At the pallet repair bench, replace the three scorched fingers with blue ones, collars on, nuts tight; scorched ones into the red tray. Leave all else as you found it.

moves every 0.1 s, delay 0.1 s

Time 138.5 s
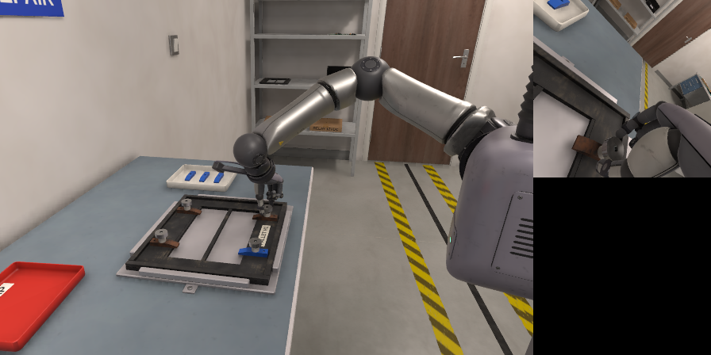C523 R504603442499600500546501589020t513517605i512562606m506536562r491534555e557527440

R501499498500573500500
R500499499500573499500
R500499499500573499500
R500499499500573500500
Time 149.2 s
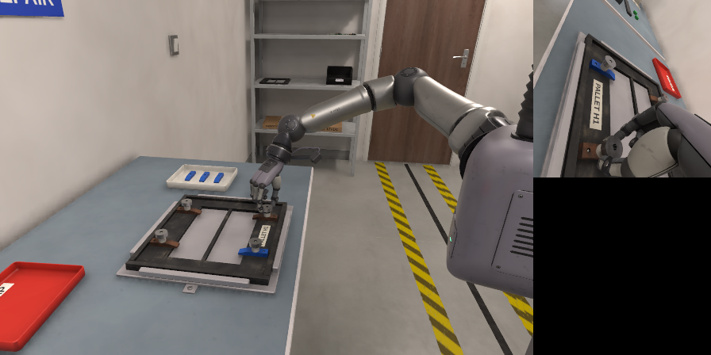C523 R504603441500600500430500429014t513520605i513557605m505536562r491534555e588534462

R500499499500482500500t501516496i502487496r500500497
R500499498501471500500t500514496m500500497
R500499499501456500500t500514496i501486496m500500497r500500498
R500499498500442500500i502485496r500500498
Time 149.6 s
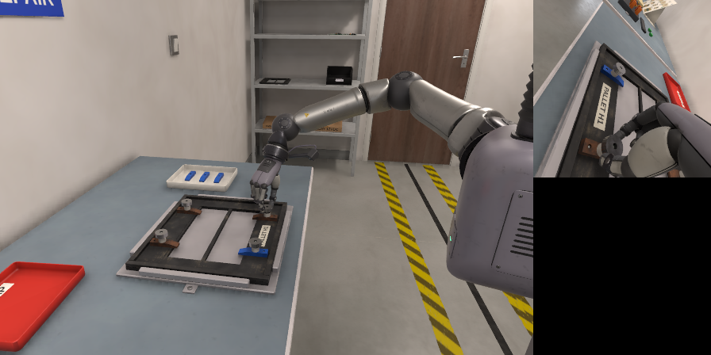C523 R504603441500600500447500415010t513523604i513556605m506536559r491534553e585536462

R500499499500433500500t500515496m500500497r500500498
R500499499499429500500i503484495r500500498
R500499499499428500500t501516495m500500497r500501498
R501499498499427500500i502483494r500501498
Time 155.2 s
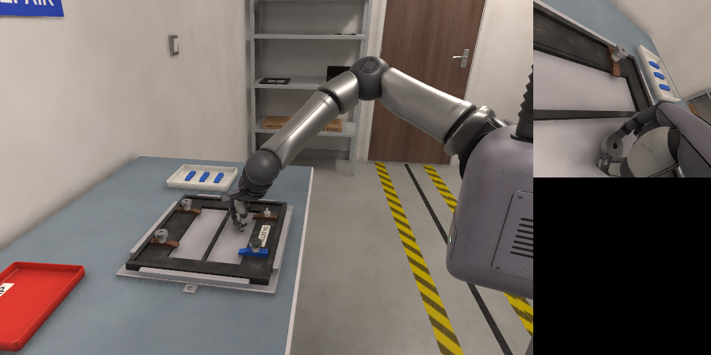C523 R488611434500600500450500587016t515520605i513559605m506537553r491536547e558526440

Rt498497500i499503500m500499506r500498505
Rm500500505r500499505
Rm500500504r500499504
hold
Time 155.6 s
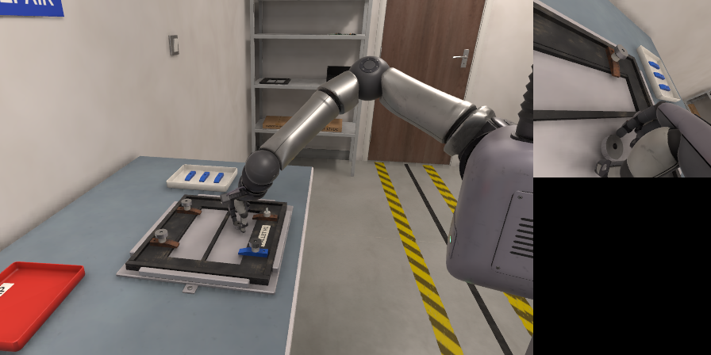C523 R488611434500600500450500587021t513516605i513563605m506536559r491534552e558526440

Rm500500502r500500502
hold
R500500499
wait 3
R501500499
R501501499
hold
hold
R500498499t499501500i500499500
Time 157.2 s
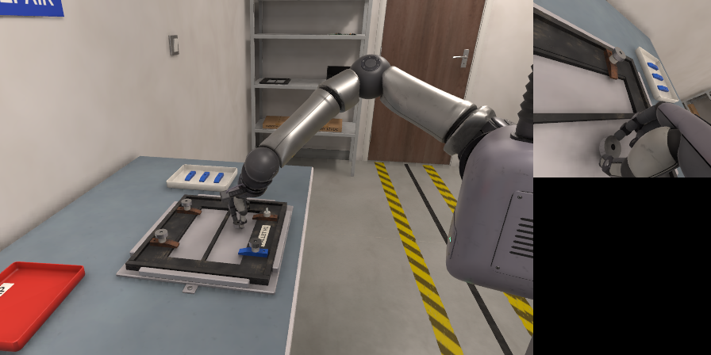C523 R487609434500600500450500587012t513522604i514557605m505536561r492534554e559525440

R520471507500512500500t500497500i500502500
R529475511500517500500t500499500
R535483514500520500500
R537491515501521500500
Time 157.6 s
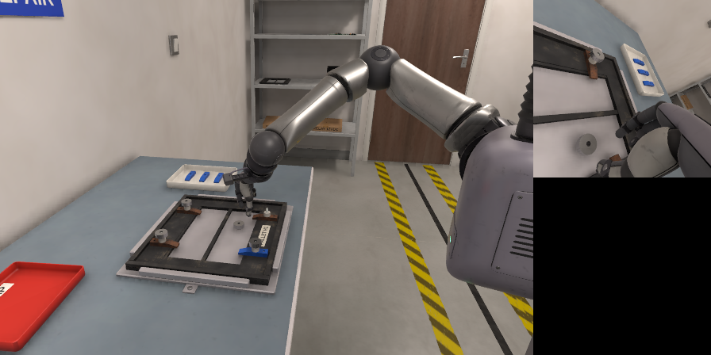C523 R492600436500600499459501591020t512516605i513562606m505536562r491534556e564521443

R531498512501518499500
R524504509500514499500
R514510505
R507517502
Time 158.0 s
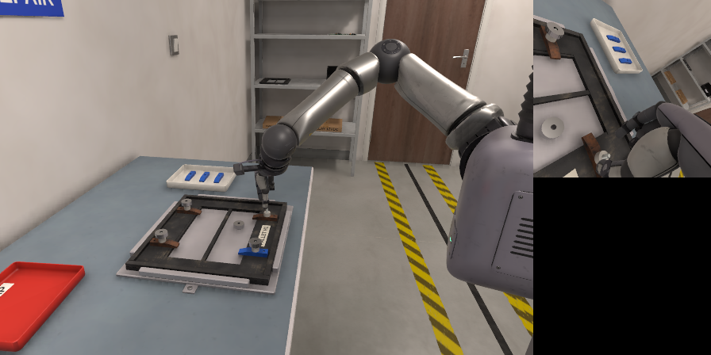C523 R503598440500600500478500598020t512517605i513562606m505536562r491534556e569518445

R503519500
R501518499
R500514499
R500510499
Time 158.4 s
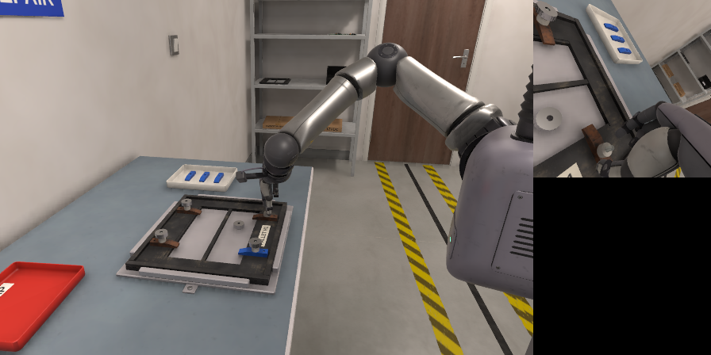C523 R504604441500600499482501598020t512517605i513562606m505536562r491534556e567520446

hold
hold
hold
hold
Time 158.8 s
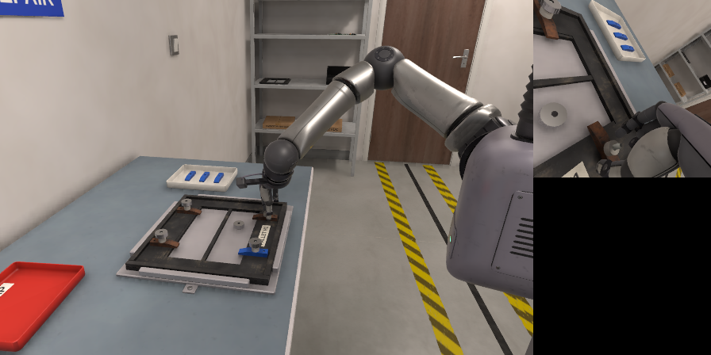C523 R504607441500600499482501598020t512517605i513562606m505536562r491534556e566522446

Rt500505500i499495500
Rt500506500i499494500
Rt500506500i500494500
Rt500505500i500493500
Rt500505500i501493500
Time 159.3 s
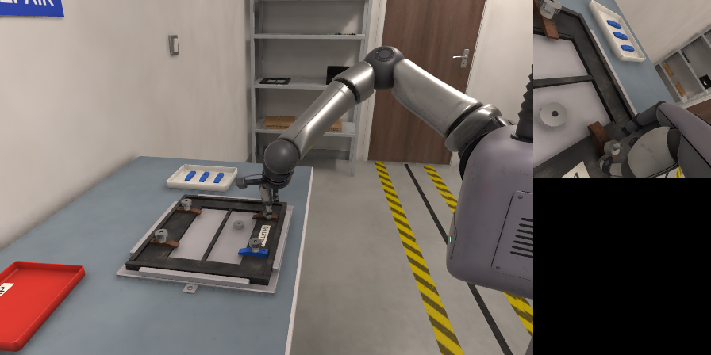C523 R504607441500600499482501598012t513522605i512557606m505536562r491534556e566522446

Rt500504500i501493500
Rt500505500i501493500
Rt500502499i500497499
Rt500505498i501493497m500500499r500500499
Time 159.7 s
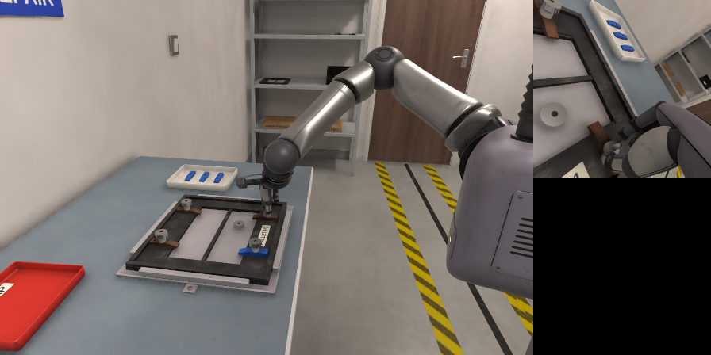C523 R504607441500600499482501598005t513526605i513551607m505536562r491534556e566522446

Rt501509497i502489496m500500497r500500497
hold
R500497498m500500497
R500495498m500500497r500500498
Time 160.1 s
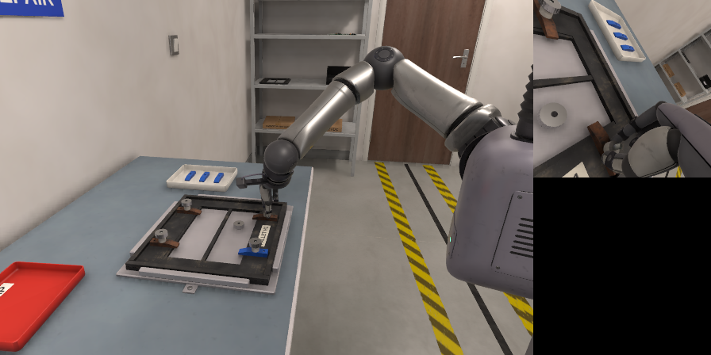C523 R504607441500600499482501598004t513527604i513550606m505537561r491534554e566522446

R500490498r500500498
R500486499
R500481499m500500497r500500498
R500478496501501500500
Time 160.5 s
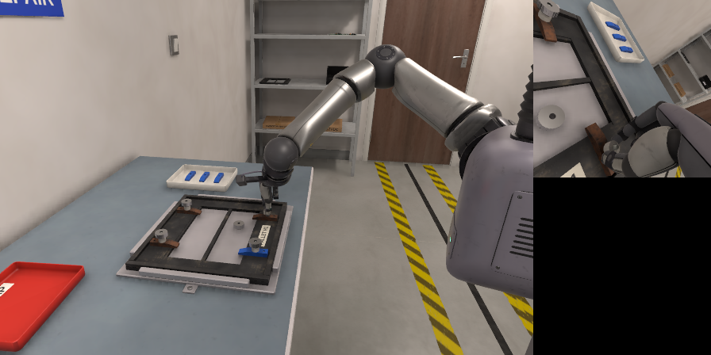C523 R504605441500600499482501598004t513527604i514550606m505537557r491534551e567521446

R498481480501507500500r500501498
R495487463500513500500m500500498r500501498
R493500449500518500500
R492511446500520500500
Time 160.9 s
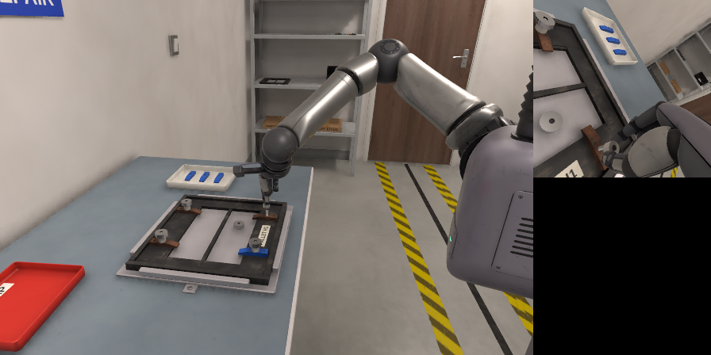C523 R504599437500600500487500599004t513527604i514549606m505537555r491535549e566518443

R495520459500515500500i501491497m500501499r500501499
R497522476
R500521490
R501518497
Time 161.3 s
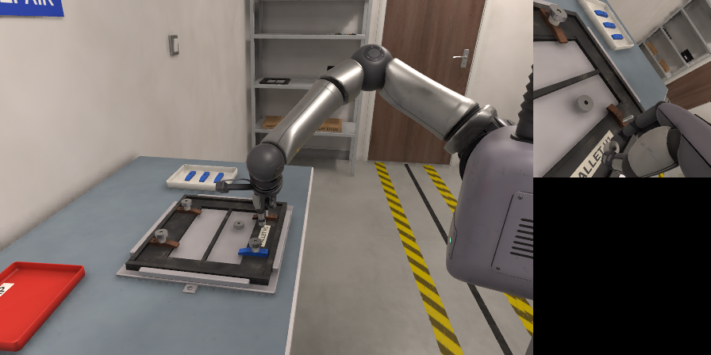C523 R502603423500600500505500600004t513527604i513549606m506538553r491535547e556521434

R501513498
R500509499
R500505499
hold
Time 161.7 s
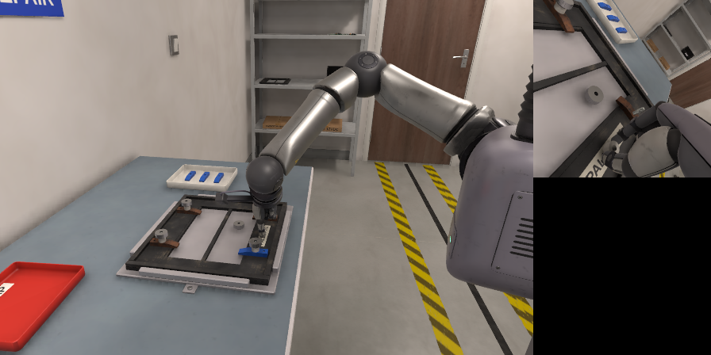C523 R502608423500600500506500600004t513527604i513549606m506538553r491536547e554523433

hold
hold
hold
Rt501506499i501493498
R500499499t500502499i500498499
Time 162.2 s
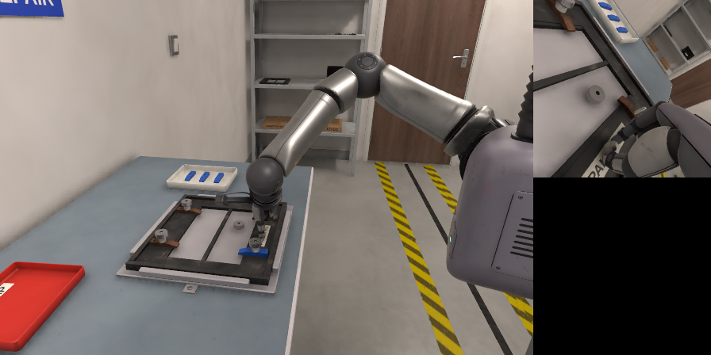C523 R502609423500600500505500600004t513526604i513549606m506538553r491536547e554524433

Rt500499500i500501500
R500498499t500498500i500502500
R500496500t500497500i500503500
R501494500t500496500i499504500
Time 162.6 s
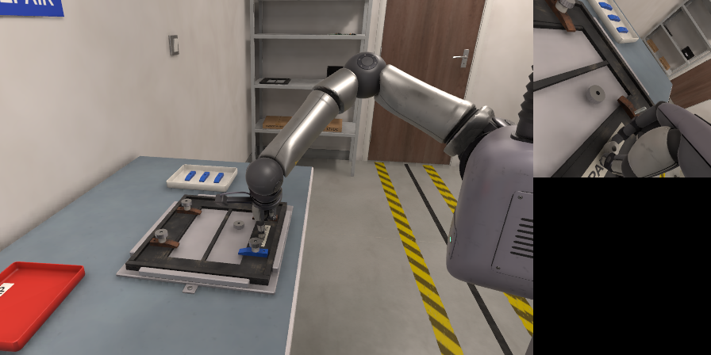C523 R502609423500600500505500600008t512524605i513551606m506538553r491536547e554524433

R501491499t500495500i499508500m500498503r500499504
R501487499t500498500m500499503r500498505
R500482499t500499500m500499506r500498505
R501479502500501500500m500500505r500499504
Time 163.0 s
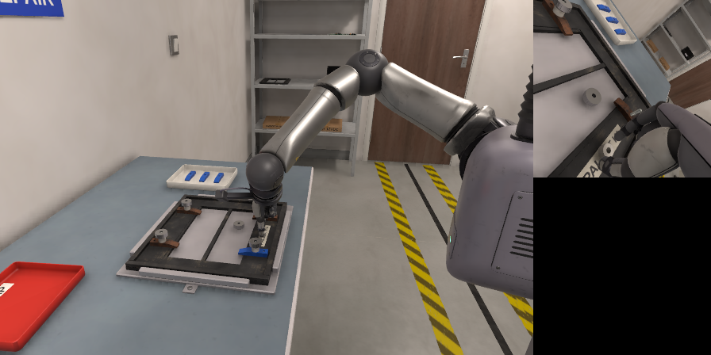C523 R502606423500600500505500600015t512520605i512558606m506536556r491534551e554523434

R503477517500503500500m500500503r500500503
R505478535500506500500i500499500m500500502
R507485549500508500500m500500502
R508494553500508500500r500500501
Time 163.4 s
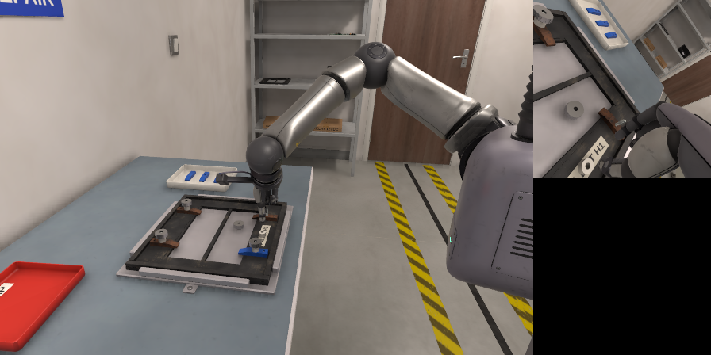C523 R503599429500600499509501600015t512520605i512559606m506536560r491534555e558519436

R506509539500506500500m500500502
R504520522
R501526508
R500524501501501500500
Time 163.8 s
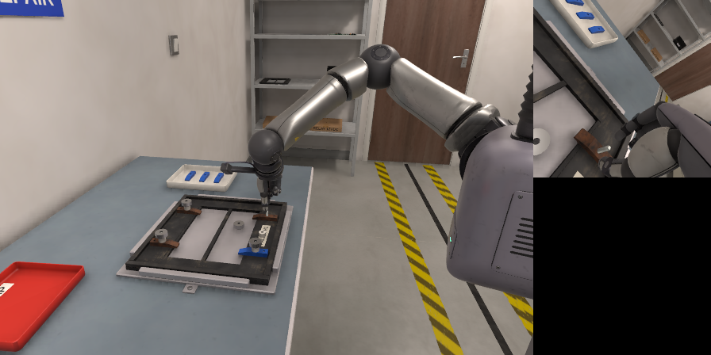C523 R504602441500600499515501599015t512520605i512559606m506536562r491534555e563521442

R500519499
R501513499
R501508499
hold
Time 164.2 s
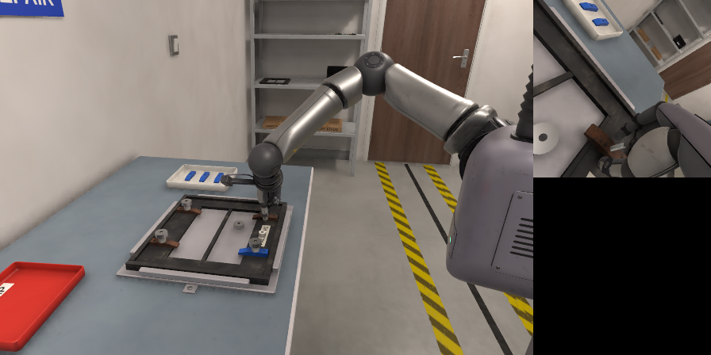C523 R504608441500600500516500599015t512520605i512559606m506536562r491534555e560524441

hold
hold
Rt500505500i500494500
Ri500493500
Rt500505500i501492500
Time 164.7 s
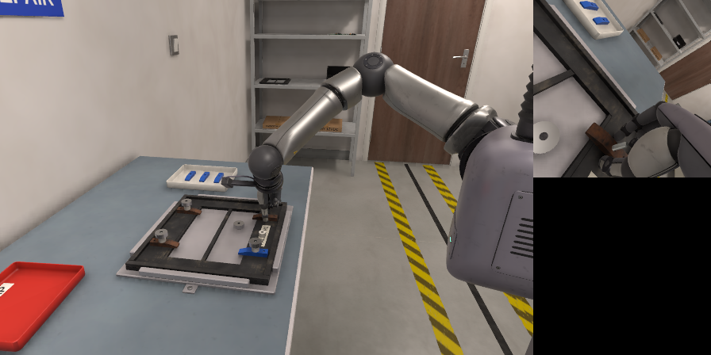C523 R504609441500600500516500599011t512522605i512556606m506536562r491534555e560524441

Rt500505500i501492499
Rt500505500i501492499
Rt500502499i500496499
Rt501506498i502492497m500501499r500500499
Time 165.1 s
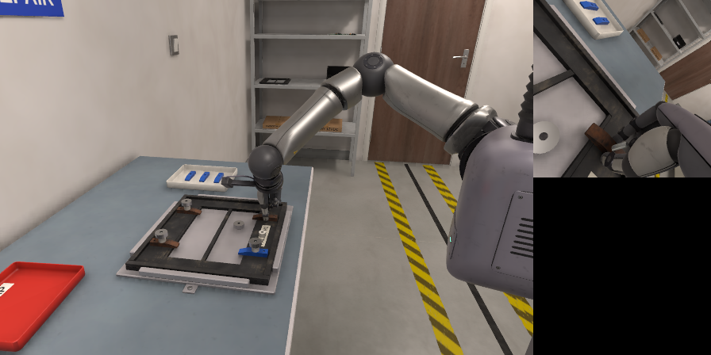C523 R504609441500600500516500599005t512525605i513551606m506536562r491534555e560524441

Rt501510497i502488496m500500497r500500497
R500499498t501510497
R500496498m500500497
R500493498m500500497r500500498
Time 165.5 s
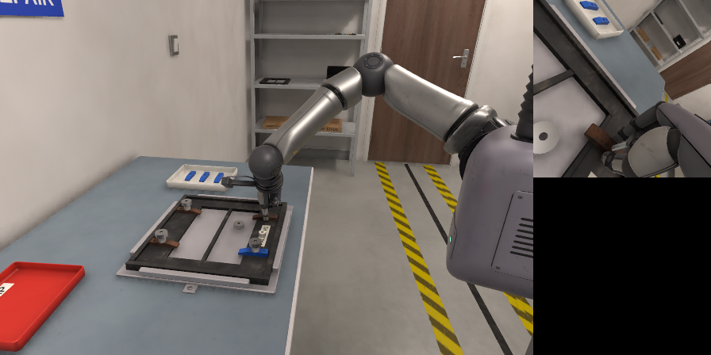C523 R504609442500600500516500599004t513526604i513550606m506536560r491534553e560524441

R500488498r500500498
R500482499m500500497r500500498
R500476499r500500498
R500472498
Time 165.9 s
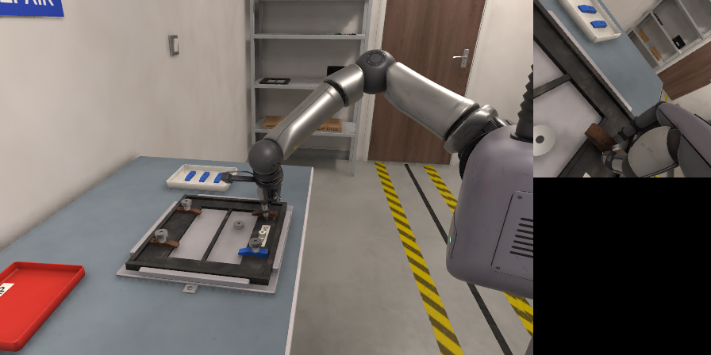C523 R504605441500600500516500599004t513526604i513550606m506537556r491534551e561523442

R500474498m500500498r500501498
R501479498
R501487499
Rm500501499r500501499
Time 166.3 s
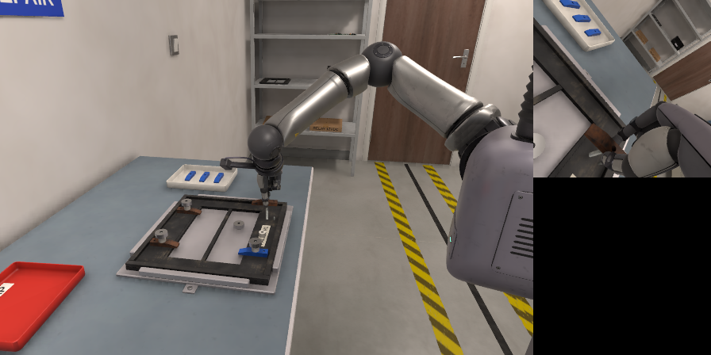C523 R504598441500600500516500599005t512526604i513550606m506537554r491535549e563519441

hold
R500498499
hold
hold
B504500503
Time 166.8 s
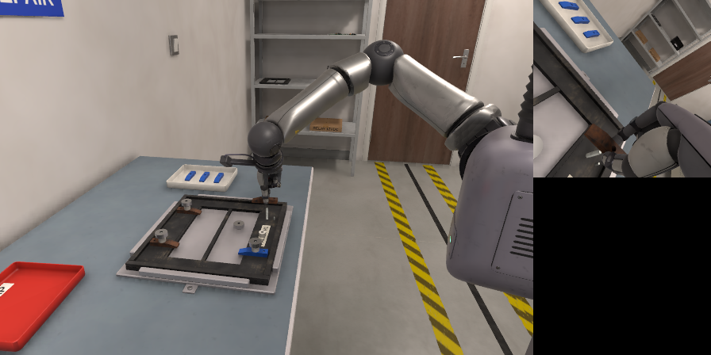C523 R504597441500600500516500599005t512526604i513550606m506538553r491535548e564519441

B514499512
B529499525
B543499538
B554499547
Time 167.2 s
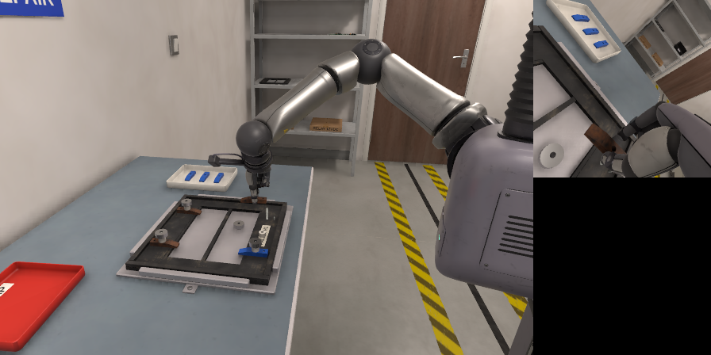C523 R494596439499600500511500599005t512526604i513550606m506538553r491535548e556518443

B560499552
B561499552
B556499549
B548499542
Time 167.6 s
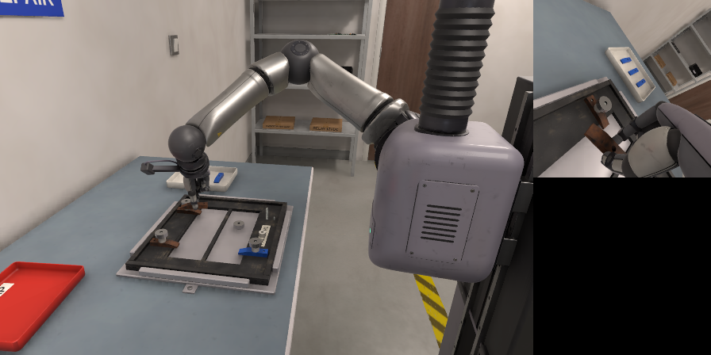C523 R458597433500600500496500600005t512526604i513550606m506538553r491535548e521519444

B536500533
B522500520
hold
hold
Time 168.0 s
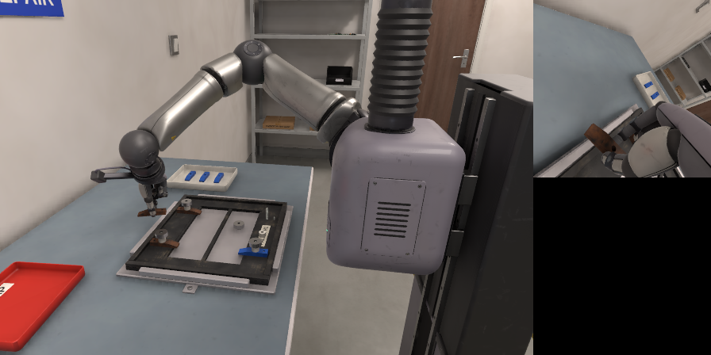C523 R440597425500600500488500599005t512526604i513550606m506538553r491535548e498518442

hold
hold
hold
hold
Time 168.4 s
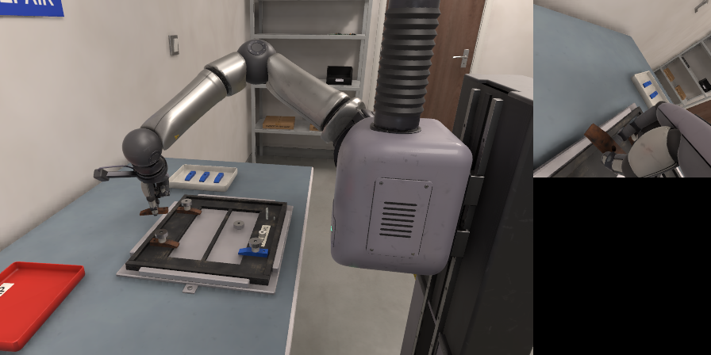C523 R441596426500600500488500599005t512526604i513550606m506538553r491535548e498518442

hold
hold
R497497493500496500500
R492495486500491500500
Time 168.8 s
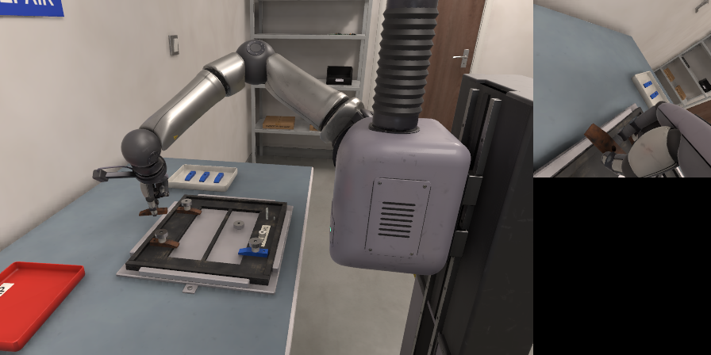C523 R441597426500600500488500599005t512526604i513550606m506538553r491535548e498519442

R484491474500482500500
R477490464500474500500
R472489455500467500500
R468490450500463500500t503510497m500500499r500501499
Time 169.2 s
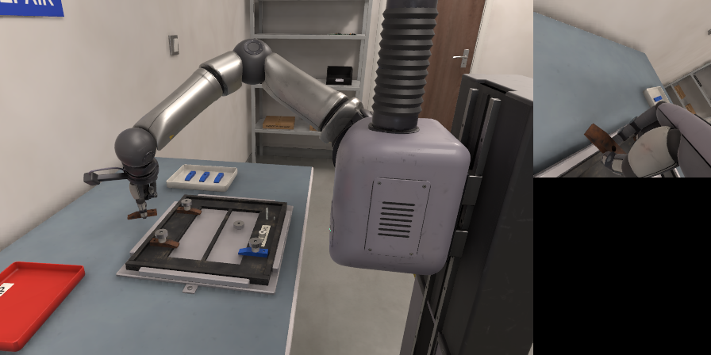C523 R436594418500600500469500595005t512526604i513550606m506538553r491535548e497518439

R467492448500462501500
R466495447500461501500
R467499447500461501500t500509497
R467505447500461500500
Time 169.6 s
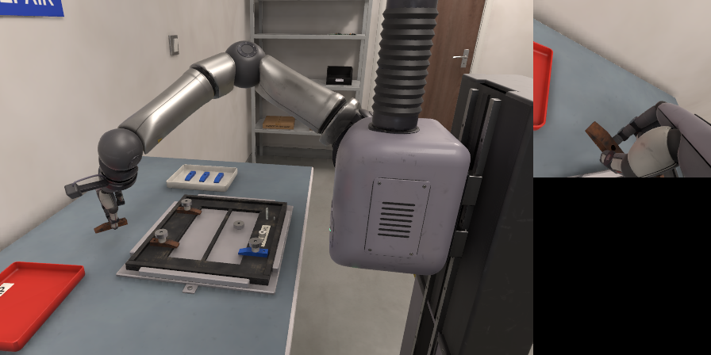C523 R425592402500600500433500574005t514526604i513550606m506538553r491536547e493519433

R466513447500461501500
R466520447500461501500
R467523448500462501500
R469521452500465501500
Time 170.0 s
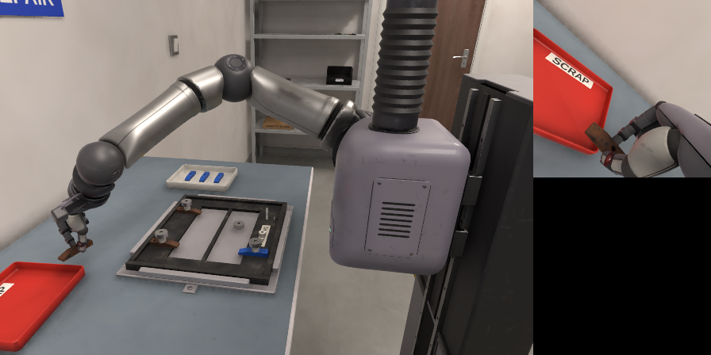C523 R414596385500600500408500539005t513526604i513549606m506538553r491536547e488525426

R475516460499471501500
R482512471499478501500
R490507483
hold
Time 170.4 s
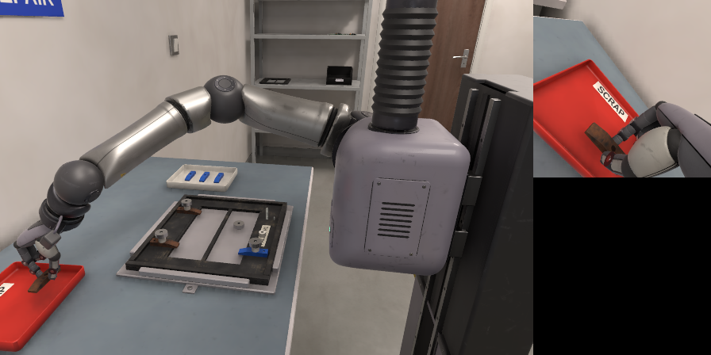C523 R407602373500600500400500509005t513526604i513549606m506538553r491536547e484533419

R499500497500498500500
hold
hold
hold
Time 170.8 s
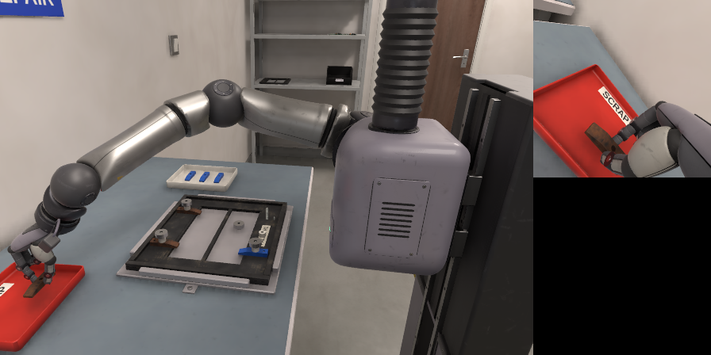C523 R406602371500600500400500506005t513525604i513549606m506538553r491536547e484535418

hold
R494504518
R489509534
R488515535
R493518522
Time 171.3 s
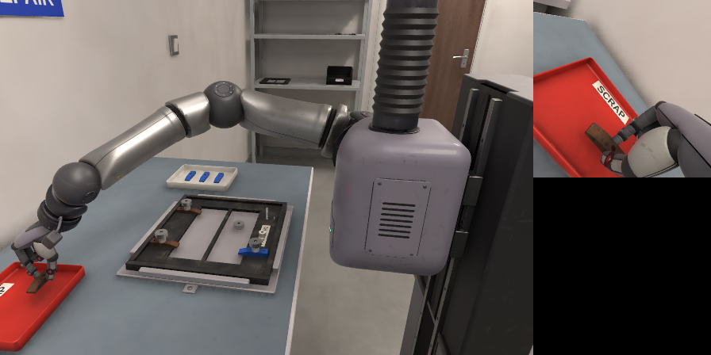C523 R404604377500600500400500506005t513525604i513549606m506538553r491536547e484536420

R498518508
R500517501
R501513499
R501509500
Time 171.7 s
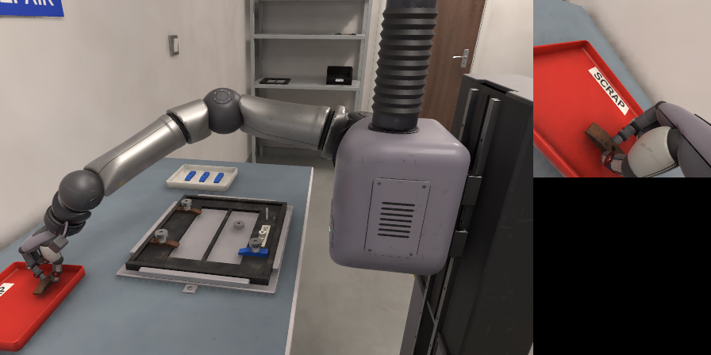C523 R402610381500600500400500506005t513525604i513549606m506538553r491536547e483540422

hold
hold
R501500499
hold
Rt499510497
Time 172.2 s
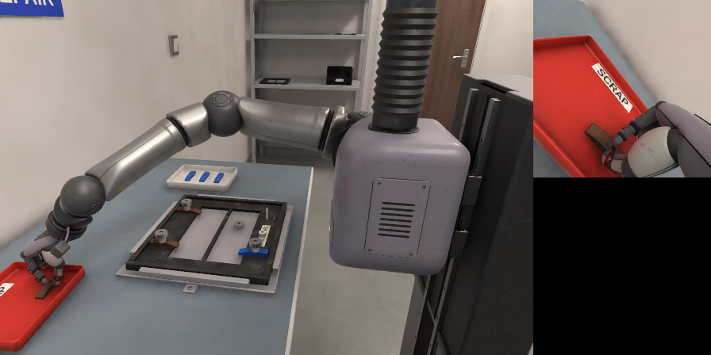C523 R402612381500600500400500506005t513525604i513549606m506538553r491536547e483541422

hold
Rt500505499i501495498
R500498499t501500500i500499500
Rt502498500i500501500
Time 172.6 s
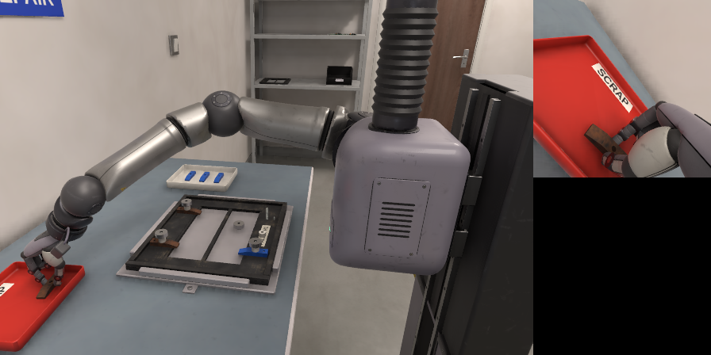C523 R402612381500600500400500506006t512525604i513550606m506538553r491536547e483541422

Rt501497500i500503500
R501497500t501496500i500504500
R501495500t500494500i499509500m500500502r500499502
R501491500t499497500i499507499m500499506r500499504
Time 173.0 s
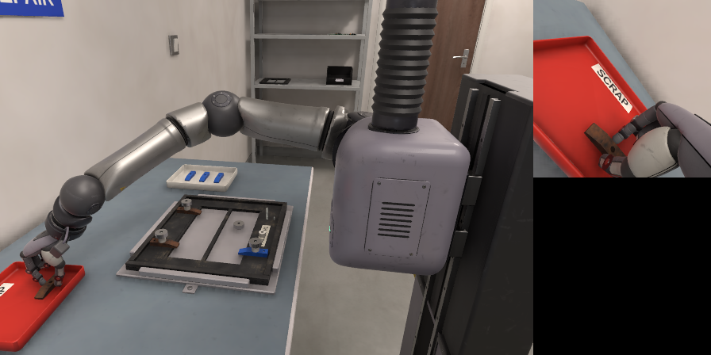C523 R402612381500600500400500506012t514521604i513553606m506538553r491536547e483541422

R501488499t499500500m499500506r500499504
R501483499i500501500m499500505r500499505
R501479499m500500504r500499504
R501474500m500499503r500499504
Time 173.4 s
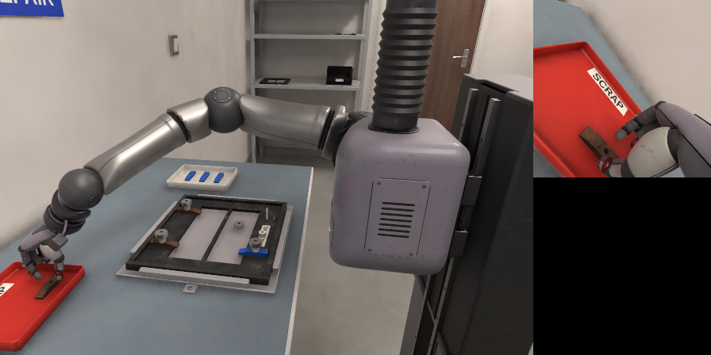C523 R402608381500600500400500506016t513520604i512560605m505537559r491535552e483539422

R501470500m500500502
R501472499m500500502
R501477499
R501485499
